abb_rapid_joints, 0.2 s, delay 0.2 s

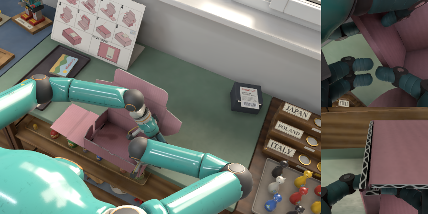R joints 86 55 -88 124 45 -75 7, 443 -122 785, 40 1 -92, -3 100 0, 6, tips 0 -12 129, 12 12 131, -12 10 128. L joints 85 23 -63 85 71 -67 -48, 491 -140 844, 10 -46 -88, 56 76 -34, 3, tips 0 10 129, 12 -10 130, -12 -10 130. Torso joints 441. Base. Camera -152 -328 1861, 61 20 -77, 44 -89 11
T_ROB_R: MoveAbsJ [86.2,54.9,-88.4,124.4,44.9,-75.1,7.0], vmax, fine, tool0;
T_ROB_R: g_MoveTo 5.8;
T_ROB_R: Set_thumb [0.0,-11.7,129.4];
T_ROB_R: Set_index [11.5,12.3,131.4];
T_ROB_R: Set_middle [-11.5,10.3,128.2];
T_ROB_L: MoveAbsJ [85.4,23.2,-62.9,84.8,70.5,-66.6,-47.9], vmax, fine, tool0;
T_ROB_L: g_MoveTo 2.5;
T_ROB_L: Set_thumb [0.0,10.0,129.1];
T_ROB_L: Set_index [11.5,-9.6,130.4];
T_ROB_L: Set_middle [-11.5,-9.7,130.4];
Set_torso [440.6];
Set_base [0.0,0.0,0.0];

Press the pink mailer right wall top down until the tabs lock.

T_ROB_R: MoveAbsJ [86.2,54.6,-88.4,124.4,44.8,-75.2,7.1], vmax, fine, tool0;
T_ROB_R: g_MoveTo 0.3;
T_ROB_R: Set_thumb [0.0,-0.2,124.2];
T_ROB_R: Set_index [11.5,4.3,127.4];
T_ROB_R: Set_middle [-11.5,0.6,122.3];
T_ROB_L: MoveAbsJ [87.1,26.4,-61.8,88.6,74.0,-69.3,-44.9], vmax, fine, tool0;
T_ROB_L: g_MoveTo 22.9;
T_ROB_L: Set_thumb [0.0,25.0,135.1];
T_ROB_L: Set_index [11.5,-14.7,130.4];
T_ROB_L: Set_middle [-11.5,-14.7,130.4];
